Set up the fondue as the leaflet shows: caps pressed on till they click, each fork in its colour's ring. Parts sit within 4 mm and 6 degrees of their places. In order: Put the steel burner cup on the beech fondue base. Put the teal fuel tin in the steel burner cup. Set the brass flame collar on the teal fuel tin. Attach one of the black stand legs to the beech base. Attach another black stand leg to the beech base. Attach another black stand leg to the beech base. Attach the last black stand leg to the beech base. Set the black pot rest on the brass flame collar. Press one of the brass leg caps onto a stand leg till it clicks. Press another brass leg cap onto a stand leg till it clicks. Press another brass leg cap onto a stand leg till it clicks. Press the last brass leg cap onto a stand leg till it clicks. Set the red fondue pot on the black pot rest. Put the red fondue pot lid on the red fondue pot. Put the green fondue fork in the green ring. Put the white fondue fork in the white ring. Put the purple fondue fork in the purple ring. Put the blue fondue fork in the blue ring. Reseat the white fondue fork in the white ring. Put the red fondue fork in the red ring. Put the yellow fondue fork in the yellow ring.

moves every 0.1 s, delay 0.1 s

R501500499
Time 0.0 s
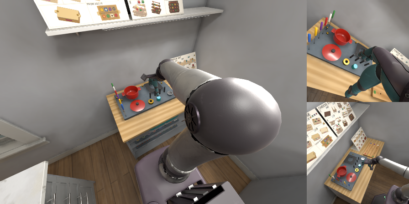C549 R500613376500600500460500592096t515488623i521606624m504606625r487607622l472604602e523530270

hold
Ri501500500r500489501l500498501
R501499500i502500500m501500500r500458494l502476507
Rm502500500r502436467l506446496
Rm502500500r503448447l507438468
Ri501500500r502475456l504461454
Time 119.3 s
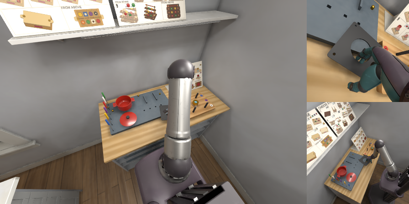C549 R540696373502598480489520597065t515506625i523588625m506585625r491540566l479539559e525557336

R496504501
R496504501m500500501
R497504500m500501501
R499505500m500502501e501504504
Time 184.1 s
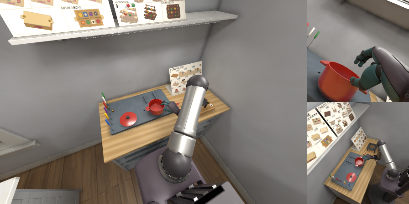C549 R521673386437556553461417540036t515521624i524573626m506572625r490541566l479539559e552581347

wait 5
R499500499
hold
hold
R499498498
R499497498
hold
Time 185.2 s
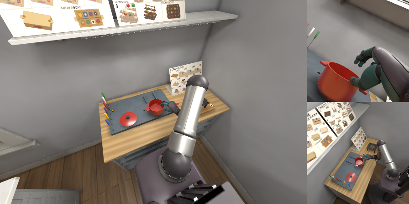C549 R520672386437556553461417540036t515521624i524573626m506572625r490541566l479539559e552581346

R500498499
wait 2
Rt500499501i499501500
Rt500492502i498510502m499490494
Rt500480502i496522501m499475477
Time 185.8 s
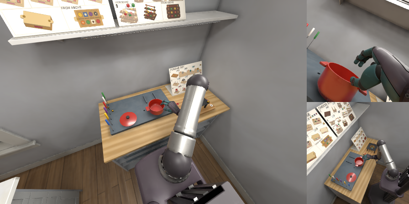C549 R520672386437556553461417540037t515521624i524573626m506572625r490541566l479539559e552580346

Rt501472499i494527498m499474462
Rt500475497i494522496m501483459
Ri495513497m501494475
Rt500493498m501500488
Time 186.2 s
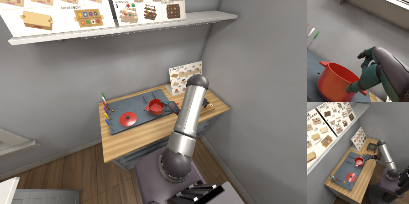C549 R520672386437556553461417540063t515495625i518600625m505545588r490541566l479539559e552580346

Rm500500495
hold
R496492499499500498500t500516501i500489501
R489480500498500496500i500488501
